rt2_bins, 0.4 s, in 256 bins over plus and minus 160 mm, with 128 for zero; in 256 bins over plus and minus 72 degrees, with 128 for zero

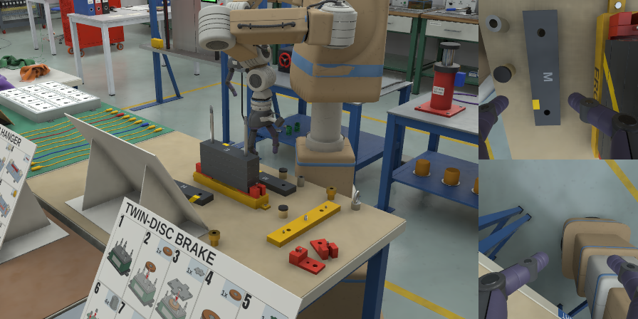R 303 -348 946, 0 0 -100, -100 0 0, 64, tips 0 -19 146, 0 62 147. L 209 162 903, 0 1 -100, 67 74 0, 65, tips 0 19 146, 0 -63 147. Base. Camera 181 1570 1510, 6 -91 -40, -100 -6 -1

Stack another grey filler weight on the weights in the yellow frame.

0 128 128 128 128 128 128 125 128 128 128 128 128 128 127 128 109 128 127 127 124 128 128 128 128 128 128 128 128 128
